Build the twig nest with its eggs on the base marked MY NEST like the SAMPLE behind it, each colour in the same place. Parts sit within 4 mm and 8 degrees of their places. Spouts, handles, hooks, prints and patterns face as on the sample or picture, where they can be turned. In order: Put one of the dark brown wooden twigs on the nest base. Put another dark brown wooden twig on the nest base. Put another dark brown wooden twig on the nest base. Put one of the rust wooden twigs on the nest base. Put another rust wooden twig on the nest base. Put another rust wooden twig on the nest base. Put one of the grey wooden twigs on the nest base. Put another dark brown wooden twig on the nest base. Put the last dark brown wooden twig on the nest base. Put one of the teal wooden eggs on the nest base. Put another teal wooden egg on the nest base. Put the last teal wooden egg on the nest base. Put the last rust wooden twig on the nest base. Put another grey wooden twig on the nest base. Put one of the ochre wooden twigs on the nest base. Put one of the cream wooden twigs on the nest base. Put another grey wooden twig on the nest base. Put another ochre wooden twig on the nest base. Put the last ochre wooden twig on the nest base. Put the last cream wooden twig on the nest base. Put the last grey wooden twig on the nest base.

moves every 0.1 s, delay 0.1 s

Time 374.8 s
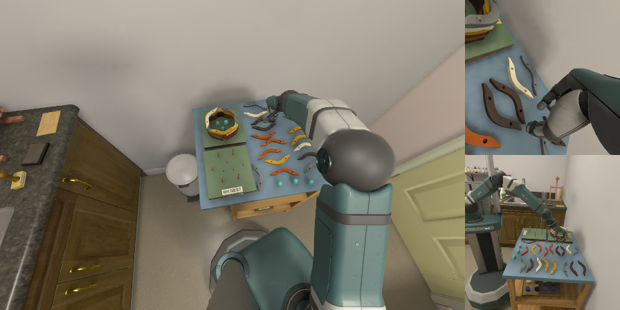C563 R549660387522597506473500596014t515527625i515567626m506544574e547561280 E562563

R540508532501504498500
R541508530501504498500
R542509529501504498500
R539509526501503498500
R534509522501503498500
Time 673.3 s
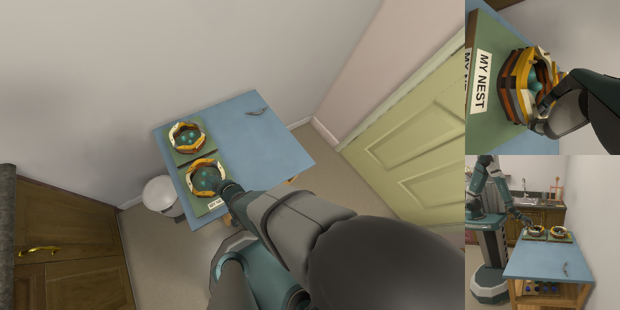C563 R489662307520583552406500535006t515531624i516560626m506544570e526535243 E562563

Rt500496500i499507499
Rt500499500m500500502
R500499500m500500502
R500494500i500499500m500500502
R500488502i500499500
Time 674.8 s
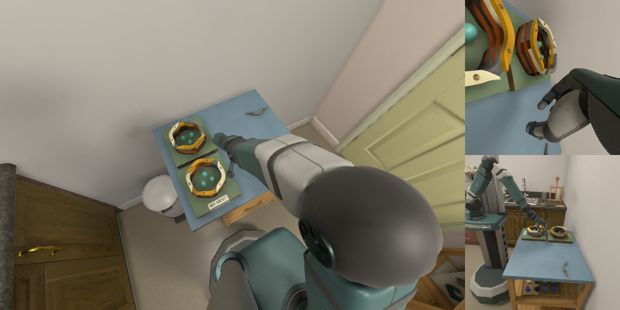C563 R497657346528588538420500560014t515526624i515567625m507544574e528542257 E562563

R523507550498510502500
R525507550498510502500
R527507549498510503500
R528508548498510503500
R530508546499510502500
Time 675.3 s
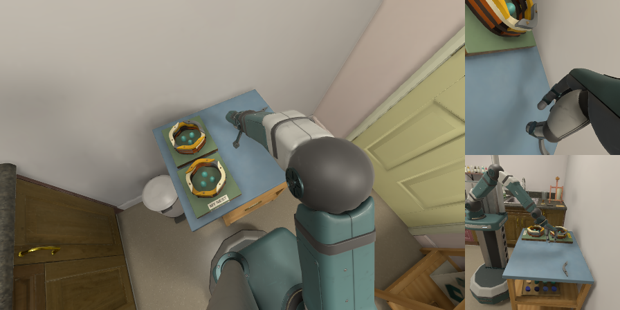C563 R509660372530591527433500574014t515526624i515567625m507544574e531555273 E562563

R531508545499509502500
R533508544499509502500
R534509542499509503500
R533509538499509503500
R531508534499508502500
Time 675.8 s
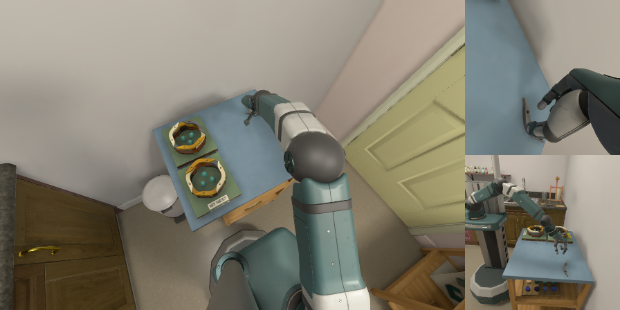C563 R525665396530594518447501585014t515526624i515567625m507544574e537573286 E562563

R523507524500505501500
R514506514500503501500
R506502506
R503500502
hold
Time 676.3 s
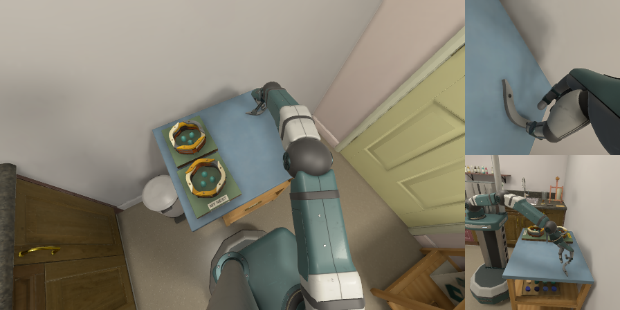C563 R536668407529595513455501589014t515526624i515567625m507544574e542588293 E562563

hold
R500504500501500500500
R500510500
R501517499
R501521500501500500500
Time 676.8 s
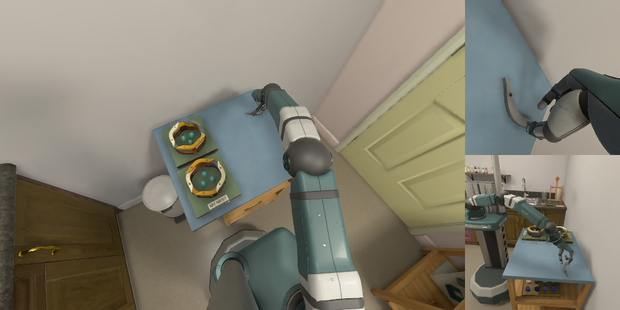C563 R536670407529595514455500589014t515526624i515567625m507544574e542589293 E562563

R501520500
R500516500
R500510500
R500507499
hold
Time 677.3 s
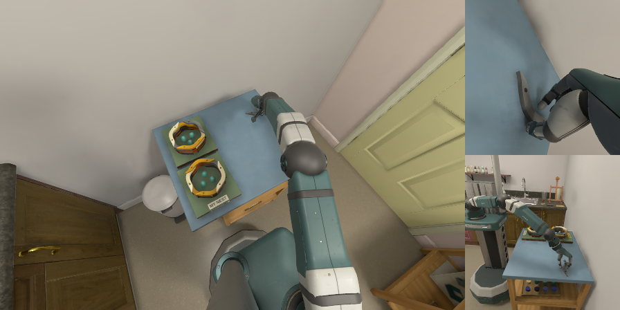C563 R536679407529594515455500589014t515526624i515567625m507544574e542594294 E562563

hold
R500500500
hold
Rt500505500i500495500
Ri501491500
Rt500505500i500495500
Rt500505500i500495500
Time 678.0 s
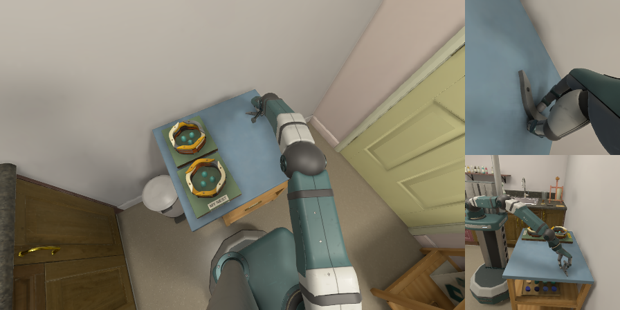C563 R536680407529594515455500589008t515530625i516562625m507544575e542594294 E562563

Rt500505500i500497500
Rt500502499i500498499
Rt501502499i501497499m500500498
Rt501504499i501495499m500500497
R500499500t501505499
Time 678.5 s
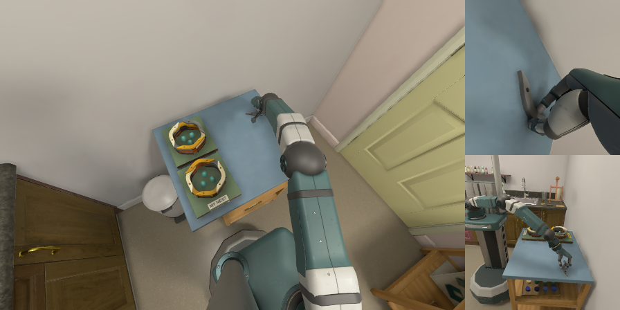C563 R536680407529594515455500589005t515532624i516560625m507544574e542594294 E562563

R500494500m500500497
R499487498
R496478489500503503500
R493472479500507507500
R490471468500510510500
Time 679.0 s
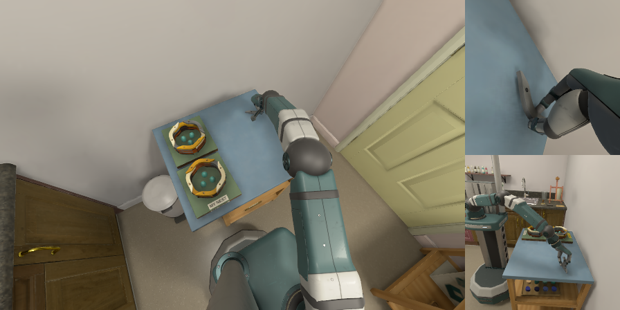C563 R535673404527595515458498591004t515532624i516559626m507544570e542588292 E562563

R487474461499512512500
R487478458499513513500
R488480457499513513500
R489481457498513514500
R490482457498513514500
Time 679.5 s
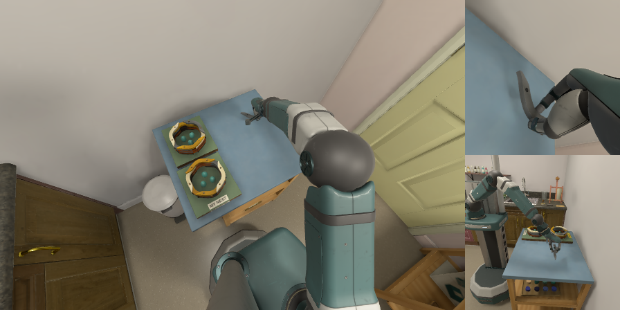C563 R528661383507599511481491598004t515532624i516559626m507544570e540562280 E562563

R490484457498513514500
R491484457498513513500
R492484457498513513500
R493485458498513514500
R494486458498513514500
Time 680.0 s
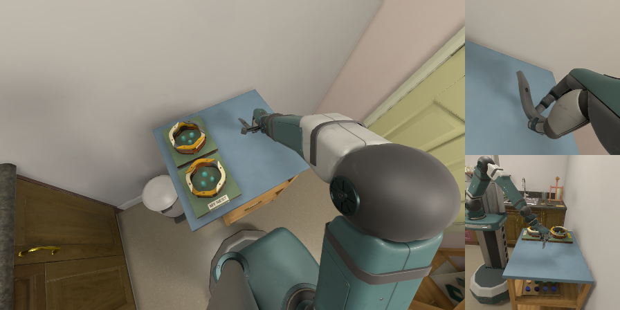C563 R522652360484598510507491599004t515532624i516559626m507544570e540545263 E562563

R495487458498513513500
R496488459498512512500
R497489464498511511500
R497492474499508508500
R498495484499505505500
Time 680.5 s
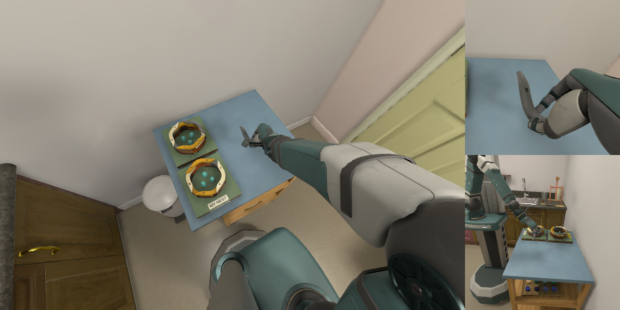C563 R520645339464592513531498595004t515532624i516559626m507544570e541534246 E562563

R499498493
hold
hold
R500500500500500500500
B499500500
B494500500
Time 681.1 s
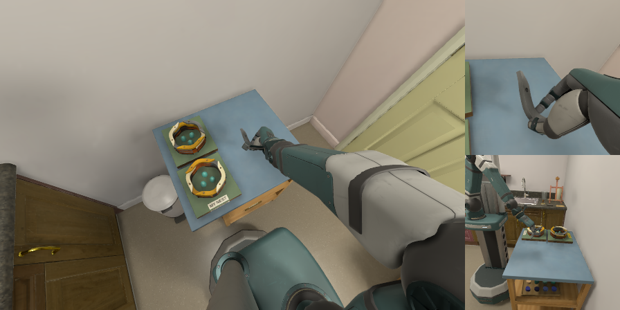C563 R519644336462591514533500594004t515532624i516559626m507544570e542532242 E562563

B483500500
B470500500
B459500500
R499500499 B449500500
B442500500
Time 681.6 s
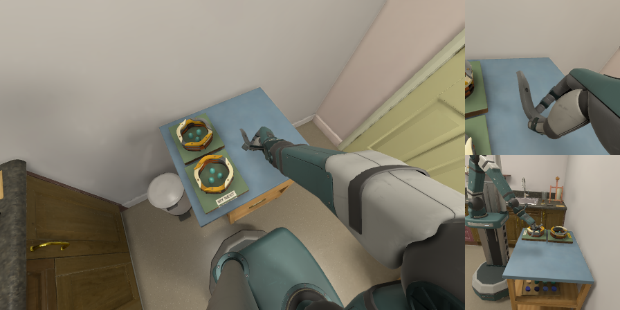C563 R519644336462591514533500594004t515532624i516559626m507544570e542532242 E562563

B438500500
B436500500
B435500500
B438500500
B444500500
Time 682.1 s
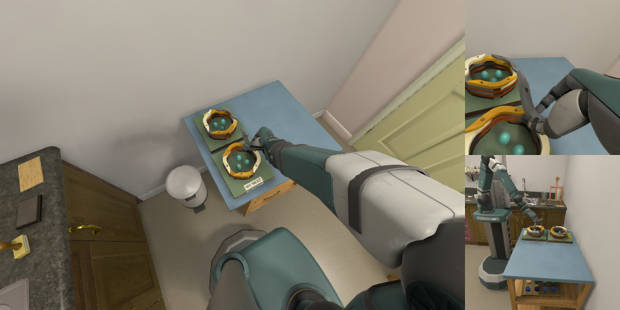C563 R519644336462591514533500594004t515532624i516559626m507544570e542532242 E562563

B452500500
B461500500
B472500500
B485500500
hold
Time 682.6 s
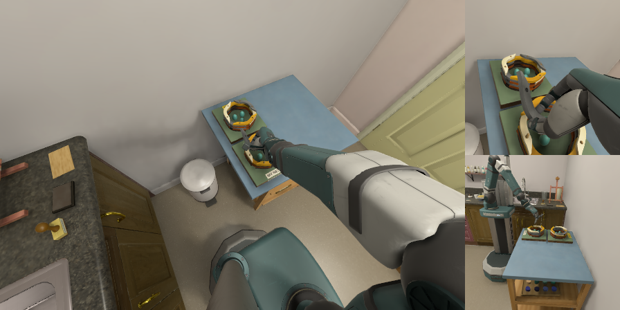C563 R520644336462591514533499594004t515532624i516559626m507544570e542532242 E562563

hold
hold
hold
hold
hold
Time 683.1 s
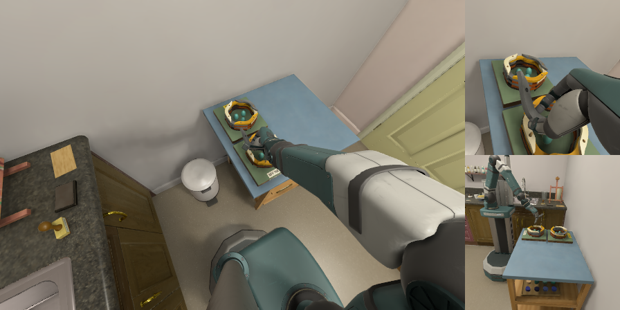C563 R519644336462591514533500594004t515532624i516559626m507544570e542532242 E562563

R500506500
R500513500
R500520501
R501524501
R500520501
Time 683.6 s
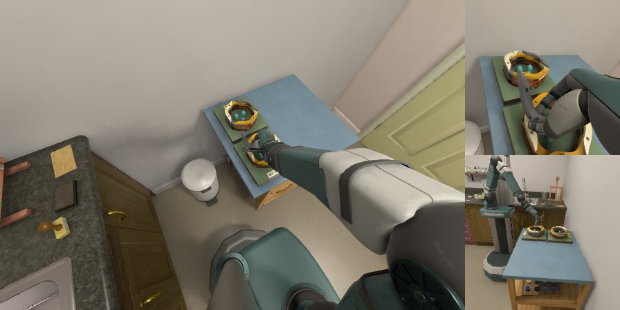C563 R519650336462591514533500594004t515532624i516559626m507544570e541534246 E562563

R500514500
R498509501
R496507501499499500500
R494506502
R494507502500499500500
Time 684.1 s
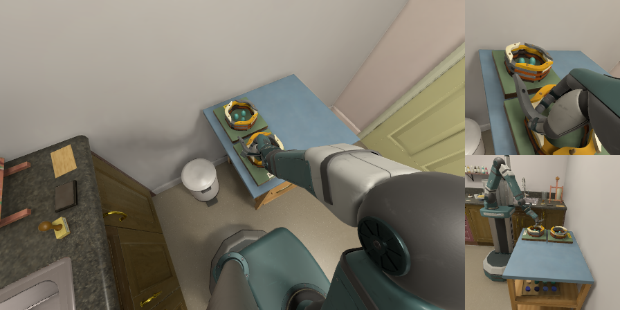C563 R518657337462591513533500594004t515532624i516559626m507544570e540537253 E562563

R496508501
R497507500
hold
hold
hold
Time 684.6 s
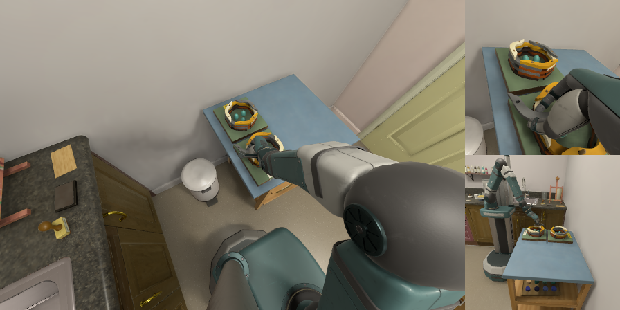C563 R516660337461591513532500595004t515532624i516559626m507544570e539539256 E562563

R500499500
R500494500
R501488499
R508486494500502500500
R516487488501504501500
